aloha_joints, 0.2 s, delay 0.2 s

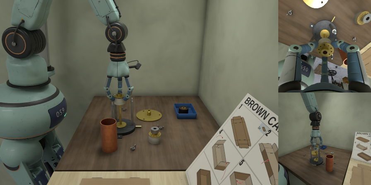R joints -1 19 131 0 26 83, 358 6 948, 0 0 -100, 14 -99 0, 40, tips 0 -28 146, 25 14 146, -23 14 146. Torso joints 315. Camera 553 -808 1274, -13 93 -35, 99 14 0
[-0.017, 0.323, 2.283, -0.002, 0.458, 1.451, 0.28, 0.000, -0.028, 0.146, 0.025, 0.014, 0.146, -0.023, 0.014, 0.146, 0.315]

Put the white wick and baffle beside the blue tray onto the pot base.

[-0.017, 0.426, 2.289, -0.003, 0.348, 1.452, 0.18, 0.000, -0.020, 0.144, 0.012, 0.009, 0.141, -0.011, 0.008, 0.141, 0.315]
